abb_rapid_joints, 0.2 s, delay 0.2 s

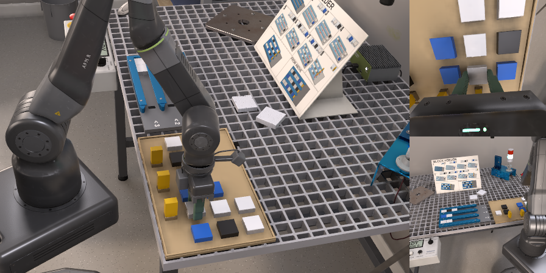R joints 39 33 115 0 31 -13, 284 -266 892, 0 0 -100, -44 -90 0, 39. Torso joints 482. Camera -274 -863 1771, 53 56 -63, 76 -65 6
MoveAbsJ [39.1,33.2,115.2,0.2,31.3,-13.0], vmax, fine, tool0;
g_MoveTo 38.7;
Set_torso [481.9];

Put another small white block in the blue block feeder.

MoveAbsJ [28.9,29.3,116.9,0.1,33.6,-2.7], vmax, fine, tool0;
g_MoveTo 0.3;
